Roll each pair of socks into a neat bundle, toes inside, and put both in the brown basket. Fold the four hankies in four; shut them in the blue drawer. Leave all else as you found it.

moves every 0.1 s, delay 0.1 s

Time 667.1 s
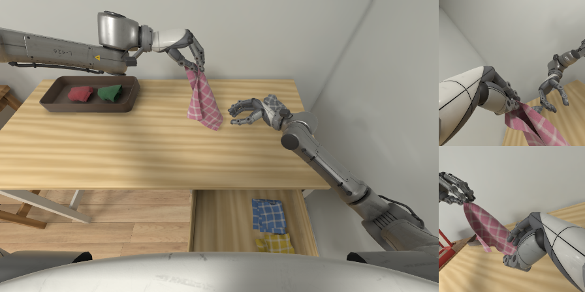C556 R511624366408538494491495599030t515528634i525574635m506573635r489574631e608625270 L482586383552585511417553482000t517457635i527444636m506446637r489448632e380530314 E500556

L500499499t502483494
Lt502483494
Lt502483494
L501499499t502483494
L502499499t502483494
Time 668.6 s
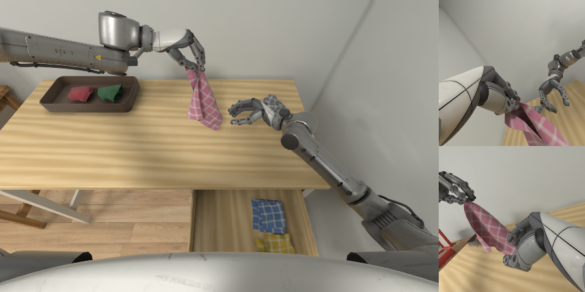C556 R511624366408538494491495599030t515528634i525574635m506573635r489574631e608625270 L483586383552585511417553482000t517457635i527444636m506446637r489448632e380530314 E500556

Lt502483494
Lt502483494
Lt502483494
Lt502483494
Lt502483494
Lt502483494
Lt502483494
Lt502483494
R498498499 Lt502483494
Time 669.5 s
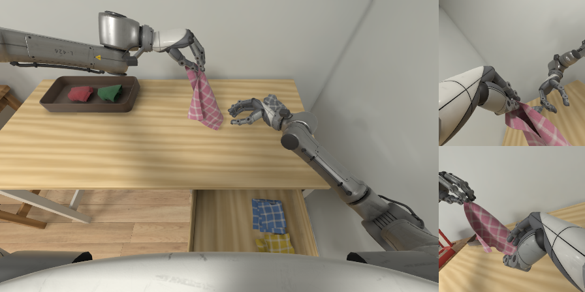C556 R511624366408538494491495599030t515528634i525574635m506573635r489574631e608625270 L483586383552585511417553482000t517457635i527444636m506446637r489448632e380530314 E500556

R495497500 Lt502483494
R490496501 Lt502483494
R486496502499500501500 Lt502483494
R485496502499501500500 Lt502483494
R484496501 Lt502483494
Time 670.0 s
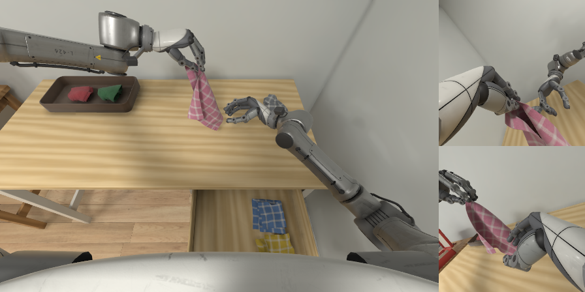C556 R506623367407537494492496600030t515528634i525574635m506573635r489574631e602627272 L483586383552585511417553482000t517457635i527444636m506446637r489448632e380530314 E500556

R483496501500501500500 Lt502483494
R483497501 Lt502483494
R484497501500501500500 Lt502483494
R484498501 Lt502483494
R483499500500501500500 Lt502483494
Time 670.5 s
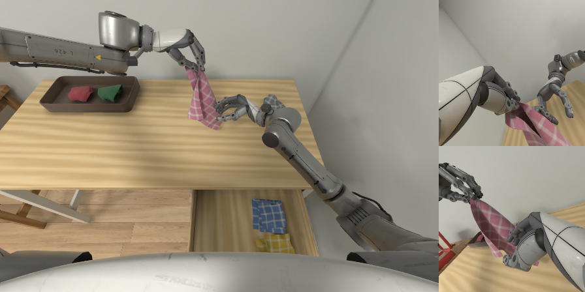C556 R497622368407537495493496600030t515528634i525574635m506573635r489574631e593631275 L483586383552585511417553482000t517457635i527444636m506446637r489448632e380530314 E500556

R483499500 Lt502483494
R484499499499501500500 Lt502483494
R484500499 Lt502483494
R484501499 Lt502483494
R484503499 Lt502483494
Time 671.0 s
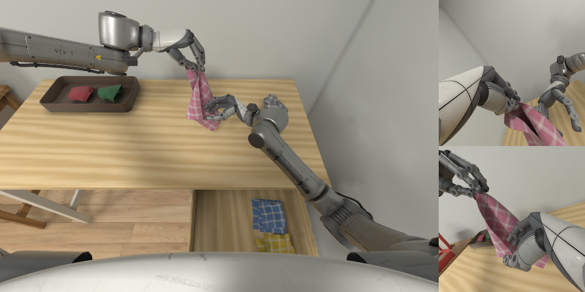C556 R487622369407537496494497600030t515528634i525574635m506573635r489574631e584633276 L483586383552585511417553482000t517457635i527444636m506446637r489448632e381530314 E500556

R484505498 Lt502483494
R485505498 Lt502483494
R488505498 Lt502483494
R491504498 Lt502483494
R494503498 Lt502483494
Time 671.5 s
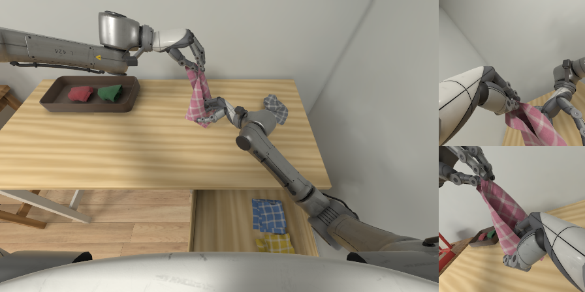C556 R480625368407537496494497600030t515528634i525574635m506573635r489574631e577635275 L483586383552585511417553482000t517457635i527444636m506446637r489448632e381530314 E500556

Lt502483494
Lt502483494
Lt502483494
Lt502483494
Lt502483494
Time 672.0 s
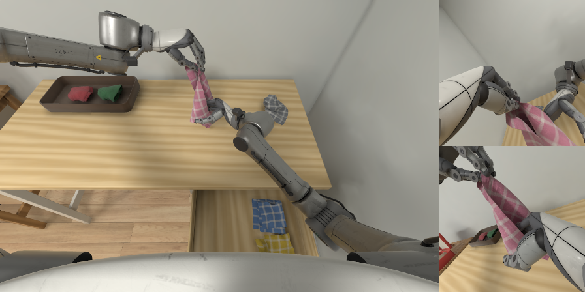C556 R479626368407537496494497600030t515528634i525574635m506573635r489574631e576636275 L483586383552585511417553482000t517457635i527444636m506446637r489448632e381530314 E500556

Lt502483494
Lt502483494
Lt502483494
Lt502483494
Lt502483494
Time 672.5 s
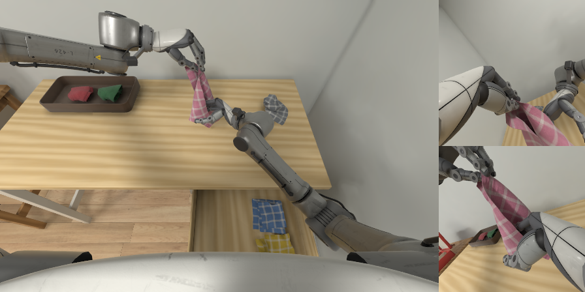C556 R479626368407537496494497600030t515528634i525574635m506573635r489574631e576636275 L483586383552585511417553482000t517457635i527444636m506446637r489448632e381530314 E500556

Lt502483494
Lt502483494
Lt502483494
Rr500499500 Lt502483494
Rt500503500i500497500m500496500r500496500 Lt502483494
Rt501504500i500496500r500495500 Lt502483494
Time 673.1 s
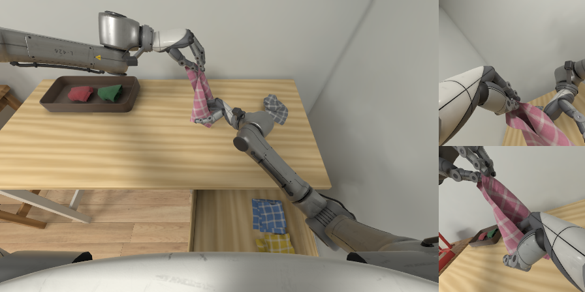C556 R479626368407537496494497600030t515528634i525573635m506573635r489574631e576636275 L483586383552585511417553482000t517457635i527444636m506446637r489448632e381530314 E500556

Ri500496500m500495500r500495500 Lt502483494
Rt501503500i500496500m500495500r500495500 Lt502483494
Rt500503500i500496500m500495500r500495500 Lt502483494
Ri500496500m500495500r500495500 Lt502483494
Rt500503500i500496500m500495500r500495500 Lt502483494
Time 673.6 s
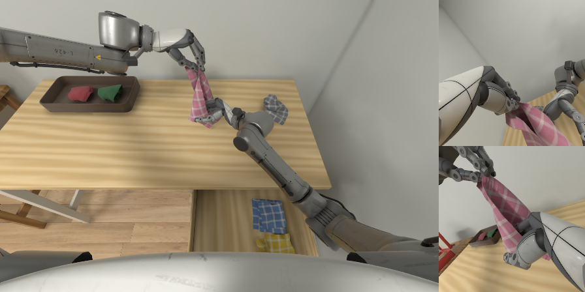C556 R479626368407537496494497600017t516533634i525567635m506565635r489566631e576636275 L483586383552585511417553482000t517457635i527444636m506446637r489448632e381530314 E500556

Rt500503500i500496500m500495500r500495500 Lt502483494
Rt501503500i500495500m500495500r500495500 Lt502483494
Rt501504500i500495500m500495500r500495500 Lt502483494
Ri500495500m500495500r500495500 Lt502483494
Rt501503500i500495500m500495500r500495500 Lt502483494
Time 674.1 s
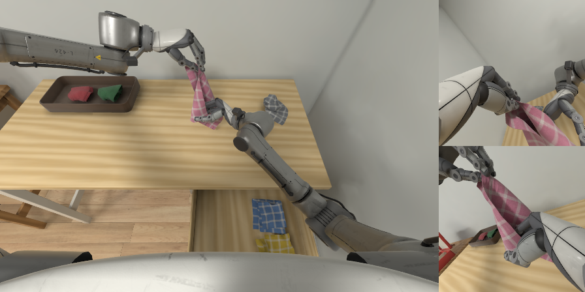C556 R479626368407537496494497600005t516538634i525560635m506558635r489558631e576636275 L483586383552585511417553482000t517457635i527444636m506446637r489448632e381530314 E500556

Rt501503501i500495500m500495500r500495500 Lt502483494
Rt501504501i500495500m500495500r500496500 Lt502483494
Rt501504500i500495499 Lt502483494
Rt501507500 Lt502483494
Rt501508499i500497499 Lt502483494
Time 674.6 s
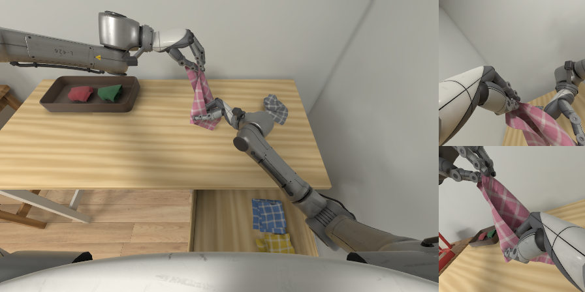C556 R479626368407537496494497600000t517540635i525554636m507553636r489552632e576636275 L483586383552585511417553482000t517457635i527444636m506446637r489448632e381530314 E500556

Rt501507498i499497499m500497498 Lt502483494
Rt502513495i498493497m499495497 Lt502483494
Rt502518493i497490496m499493496 Lt502483494
Rt502519493 Lt502483494
Rt502518494 Lt502483494
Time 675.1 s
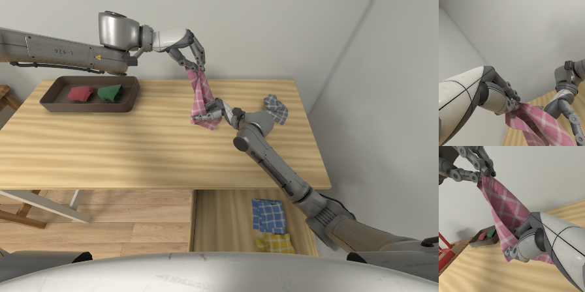C556 R479626368407537496494497600000t517542635i526553635m506553636r489552632e576636275 L483586383552585511417553482000t517457635i527444636m506446637r489448632e381530314 E500556

Rt502518494 Lt502483494
Rt502518494 Lt502483494
Rt502518494 Lt502483494
Rt502517494 Lt502483494
Rt502517494 Lt502483494
Rt502517494 Lt502483494
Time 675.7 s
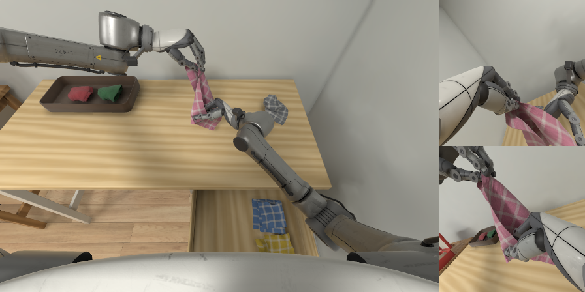C556 R479626368407537496494497600000t517543635i526553635m506553636r489552632e576636275 L483586383552585511417553482000t517457635i527444636m506446637r489448632e381530314 E500556

Rt502517494 Lt502483494
Rt502517494 Lt502483494
Rt502517494 Lt502483494
Rt502517494 Lt502483494
Rt502517494 Lt502483494
Rt502517494 Lt502483494
Rt502517494 Lt502483494
Rt502517494 Lt502483494
Rt502517494 Lt502483494
R504499499501500499500t502517494 L500500499500498500500t502483494
R508498501502500497500t502517494 L498500499500495501500t502483494
R513497503504499494500t502517494 L496501500500492501500t502483494
R518496505505499491500t502517494 L495502501500490501500t502483494
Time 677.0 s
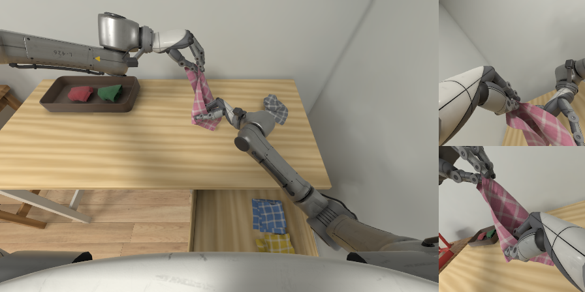C556 R481626369409541496494495600000t517543635i526553635m506553636r489552632e579634277 L482587384551585513418553478000t517457635i527444636m506446637r489448632e378531312 E500556

R519496506505499490500t502517494 L494504502500488502500t502483494
R519496508505499490500t502517494 L494503503499487502500t502483494
R518496509505499490500t502517494 L495503504499488502500t502483494
R517495509506500489500t502517494 L495504504500488502500t502483494
R515494510506500489500t502517494 L495505505500487502500t502483494
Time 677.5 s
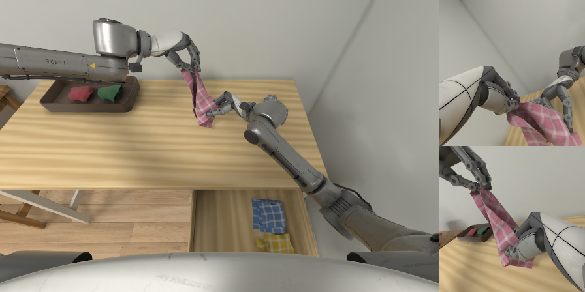C556 R491625374418557500491487599000t517543635i526553635m506553636r489552632e588629283 L478589386544587523423550459000t517457635i527444636m506446637r489448632e373536309 E500556

R514494510505499490500t502517494 L494504505500487501500t502483494
R513494511505499490500t502517494 L494504505500488501500t502483493
R512495512505499490500t502517494 L494505506500488502500t502483493
R510495512506500490500t502517494 L495505507500487502500t502483494
R509494512507502489500t502517494 L495505507499487501500t502482494
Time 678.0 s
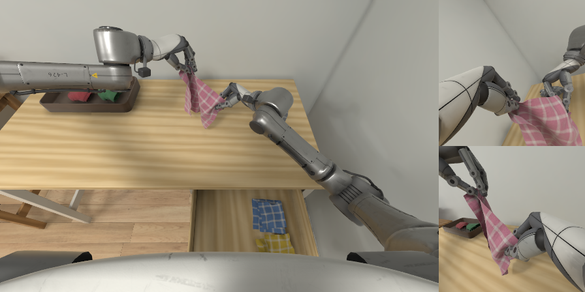C556 R499623381431572505486479597000t517543635i526554636m506553636r489552632e592622290 L474593390535588531434547442000t517457635i526445636m506447637r489448632e371546307 E500556

R509493513507503489500t502517494i497490496 L495506508499488500500t502482494
R508492515506503490500t502517494 L496506509500488500500t502483494
R508493516506502489500t502517494 L496506510500488501500t502483494
R508492518507502489500t502517494 L495506511499488501500t502483494
R507491518507503490500t502517494e498487517 L496506512499488501500t502483494
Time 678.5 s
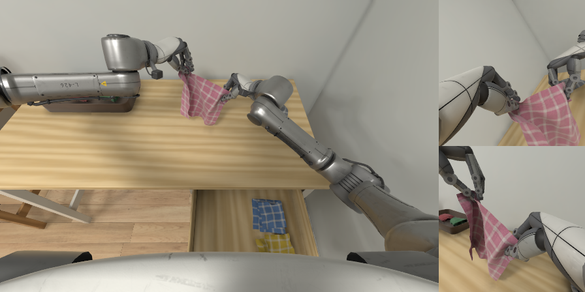C556 R504620390447583518485471594000t517543635i526554636m506553636r489552632e591617297 L471596396526589537449545427000t517457635i526445636m506447637r489448632e373554308 E500556

R506490519507503490500t502517494e496487517 L495507513500487501500t502483494
R506490520507502489500t502517494 L496507514500487501500t502483494
R505491521506502489500t502517494 L496507514500488501500t502483494
R503490521506503490500t502516494 L496508514499489501500t502483494
R502490521506503490500t502516494 L496508515499488500500t502483494
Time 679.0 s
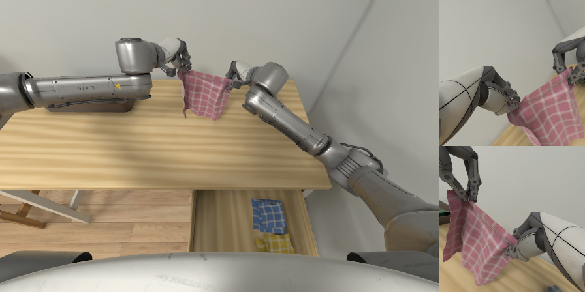C556 R507615402466589530482462591000t517544635i526554636m506553636r489552632e588610306 L467601404516590540466543416000t517457635i526444636m506447637r489448632e378560312 E500556

R502492518506502492500t502516494 L496506513500490500500t502483494
R502493514505501494500t502516494 L498504509500493501500t502483494
R501495507503501496500t502516494 L499501504500496501500t502483494
Rt502516494 Lt502483494
Rt502516494 Lt502483494
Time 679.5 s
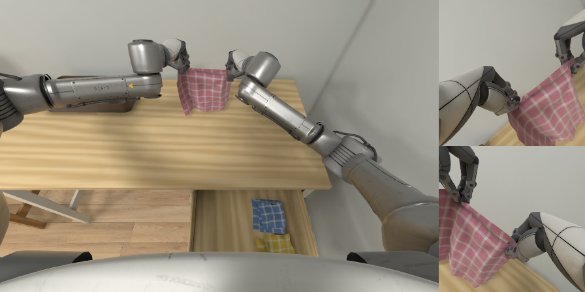C556 R508613410477590538480458588000t517544635i526554636m506553636r489552632e585607310 L466604410510591540478542412000t517457635i526444636m506447637r489448632e382562315 E500556

Rt502516494 Lt502483494
R501499499t502516494 Lt502483494
Rt502516494 Lt502483494
Rt502516494 Lt502483494
Rt502516494 Lt502483494
